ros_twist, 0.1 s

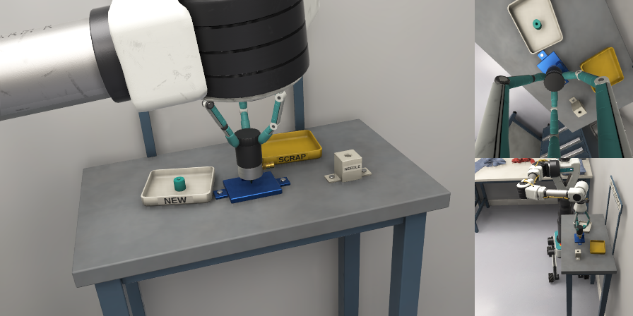R 526 43 953, 0 0 -100, 96 27 0, 37, tips 0 -25 198, 23 13 199, -19 13 198. Camera 304 -680 1294, 24 86 -45, 95 -31 -9

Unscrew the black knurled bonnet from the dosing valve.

twist: {linear: {x: -0.003, y: 0.005, z: 0.002}, angular: {x: 0.01, y: 0.00, z: 1.48}}
gripper: {position: 0.022}
thumb: {thumb_x: 0.000, thumb_y: -0.072, thumb_z: 0.030}
index: {index_x: 0.091, index_y: 0.067, index_z: 0.059}
middle: {middle_x: -0.084, middle_y: 0.044, middle_z: 0.050}
